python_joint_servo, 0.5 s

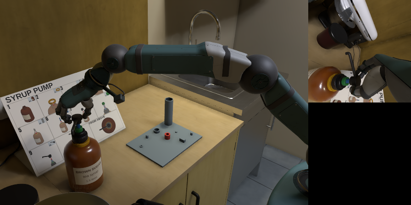R joints -36 38 54 44 -36, 655 428 1063, 38 -16 -91, 43 90 2, 31, tips 15 23 124, 24 69 125, 7 69 125. Torso joints 507. Camera -4 781 1500, 61 -64 -48, -72 -69 0
arm.servo_j([-0.634, 0.669, 0.941, 0.761, -0.630])
arm.gripper.move(0.031)
arm.move_thumb(0.015, 0.023, 0.124)
arm.move_index(0.024, 0.069, 0.125)
arm.move_middle(0.007, 0.069, 0.125)
torso.move(0.507)

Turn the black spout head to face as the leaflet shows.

arm.servo_j([-0.617, 0.773, 0.729, 0.954, -0.329])
arm.gripper.move(0.013)
arm.move_thumb(0.015, 0.027, 0.124)
arm.move_index(0.023, 0.066, 0.125)
arm.move_middle(0.006, 0.066, 0.125)
